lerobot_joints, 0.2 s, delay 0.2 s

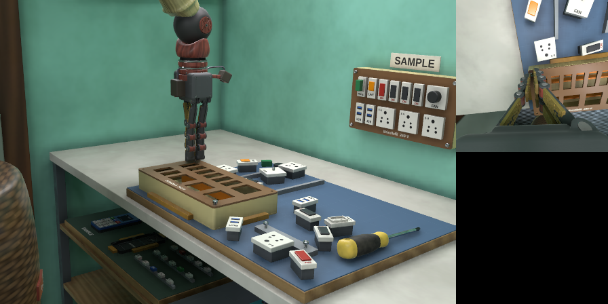R joints -33 19 30 91 0 40 -165, 507 314 85, 0 -1 -100, 32 -95 1, 7. Torso joints 218. Camera 304 -818 380, 24 94 -25, 97 -24 2
{"j1.pos": -33.4, "j2.pos": 18.8, "j3.pos": 30.2, "j4.pos": 91.0, "j5.pos": -0.4, "j6.pos": 39.8, "j7.pos": -164.7, "grip.pos": 6, "t1.pos": 217.5}

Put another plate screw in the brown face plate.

{"j1.pos": -33.5, "j2.pos": 18.6, "j3.pos": 30.4, "j4.pos": 91.1, "j5.pos": 0.0, "j6.pos": 39.1, "j7.pos": -134.2, "grip.pos": 0, "t1.pos": 217.5}
